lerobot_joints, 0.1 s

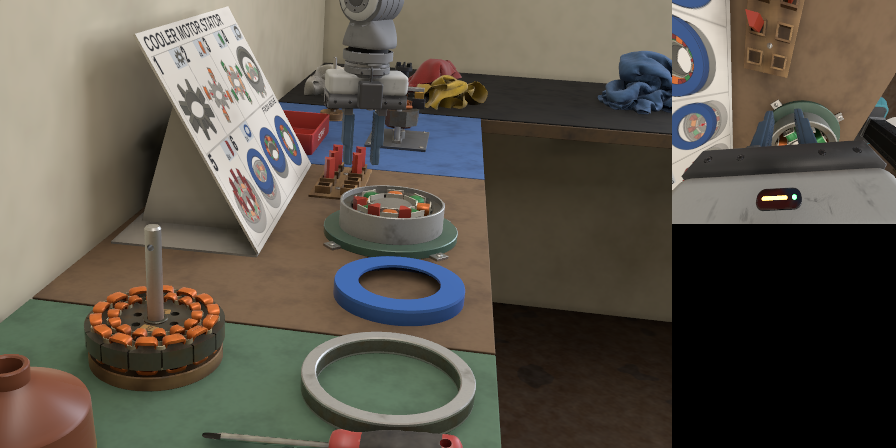R joints 35 45 87 0 48 45, 557 -354 86, 0 0 -100, -99 -17 0, 29. Torso joints 481. Camera 581 747 382, 1 -94 -34, -100 -2 5
{"j1.pos": 35.5, "j2.pos": 44.8, "j3.pos": 87.2, "j4.pos": 0.0, "j5.pos": 47.7, "j6.pos": 44.9, "grip.pos": 26, "t1.pos": 480.9}

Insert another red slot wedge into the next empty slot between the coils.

{"j1.pos": 37.7, "j2.pos": 49.9, "j3.pos": 77.2, "j4.pos": 0.2, "j5.pos": 52.6, "j6.pos": 15.6, "grip.pos": 26, "t1.pos": 480.8}
